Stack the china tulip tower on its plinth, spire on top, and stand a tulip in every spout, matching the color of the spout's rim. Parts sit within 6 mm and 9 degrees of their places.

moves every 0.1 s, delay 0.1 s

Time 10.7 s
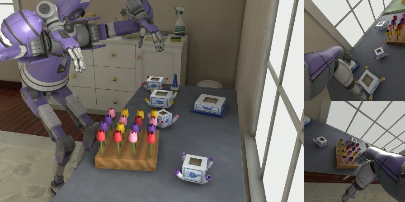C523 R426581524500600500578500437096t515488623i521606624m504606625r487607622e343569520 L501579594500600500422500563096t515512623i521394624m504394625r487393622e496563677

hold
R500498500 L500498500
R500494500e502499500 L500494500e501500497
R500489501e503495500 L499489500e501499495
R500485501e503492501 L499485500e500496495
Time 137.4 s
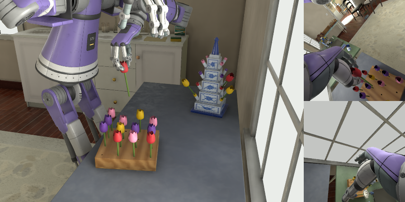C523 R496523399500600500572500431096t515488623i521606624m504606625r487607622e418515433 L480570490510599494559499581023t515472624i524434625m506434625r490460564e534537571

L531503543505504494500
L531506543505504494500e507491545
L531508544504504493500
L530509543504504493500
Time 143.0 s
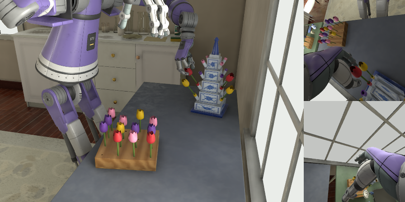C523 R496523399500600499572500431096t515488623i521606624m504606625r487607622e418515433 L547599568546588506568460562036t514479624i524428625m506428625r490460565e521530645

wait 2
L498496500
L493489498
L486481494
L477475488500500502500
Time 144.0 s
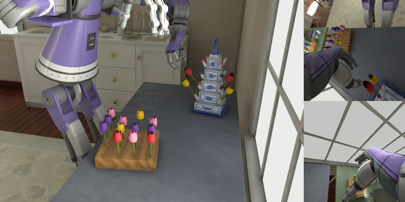C523 R496523399500600499572499431096t515488623i521606624m504606625r487607622e418515433 L533589560542591505569465563037t515479624i524427626m506427625r490460566e524529642

L463510462497500510500e516514469
L462510462497500509500e514516466
L462510462497500509500e512519465
L462509461496500509500e509520464
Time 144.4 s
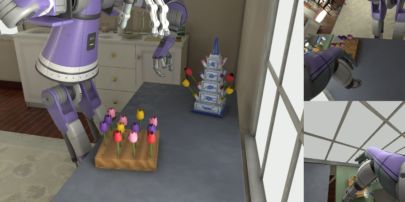C523 R496523399500600499572500431096t515488623i521606624m504606625r487607622e418515433 L517594544529596502573476564037t515479624i524427626m506427625r490460566e531536628

L463510462497500509500
L463509462497500509500
L462510463497500509500
L463510462496500509500
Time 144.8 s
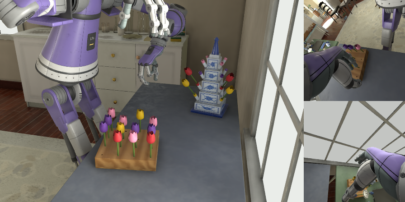C523 R496523399500600499572499431096t515488623i521606624m504606625r487607622e418515433 L500598527516599498576489564037t515479624i524427626m506427625r490460566e534545612

L463510462496500509500
L463510463497500509500
L463510463497499509500e489520463
L463510462497499509500e487519464
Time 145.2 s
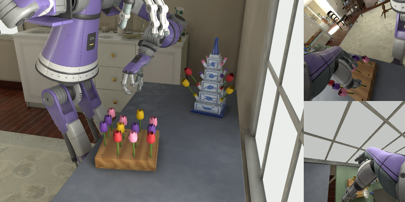C523 R496523399500600499572500431096t515488623i521606624m504606625r487607622e418515433 L483602511503600494576501565037t515479624i524427626m506427625r490460566e531555595

L465511464496500509500
L468513467497500508500
L475515475498500506500
L485515486498500503500
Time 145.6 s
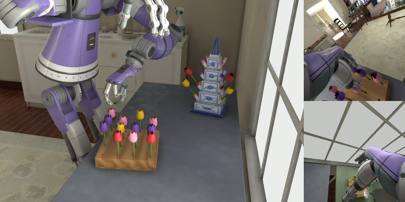C523 R496523399500600499572500431096t515488623i521606624m504606625r487607622e418515433 L467607495490599491575514565037t515479624i524427626m506427625r490460566e524563580

L493512494
L498506498
hold
hold
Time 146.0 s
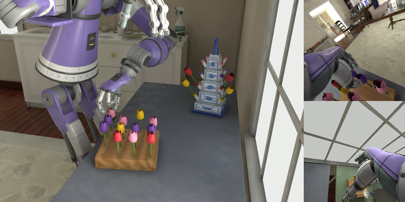C523 R496523399500600499572500431096t515488623i521606624m504606625r487607622e418515433 L463612491487599489574517565037t515479624i524427626m506427625r490460566e520567577

hold
hold
L500506500
L500512500500500501500
L499517499
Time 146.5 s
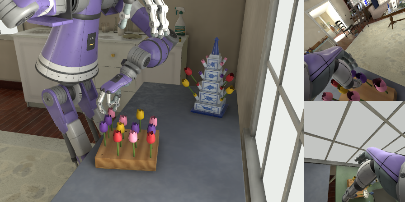C523 R496523399500600499572500431096t515488623i521606624m504606625r487607622e418515433 L463614491487599489574517565037t515479624i524427626m506427625r490460566e520567577

L499520499
L499518499
L499514500
L500508500
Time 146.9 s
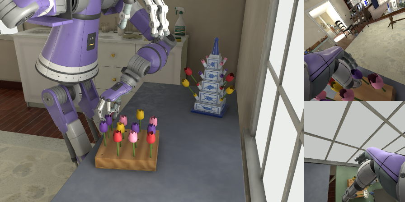C523 R496523399500600499572500431096t515488623i521606624m504606625r487607622e418515433 L463621491486598489574518565037t515479624i524427626m506427625r490460566e517570578

hold
hold
Lt500497500i500504500m500503500
Lt500494500i500506500m500508500
Li500506500m500510500
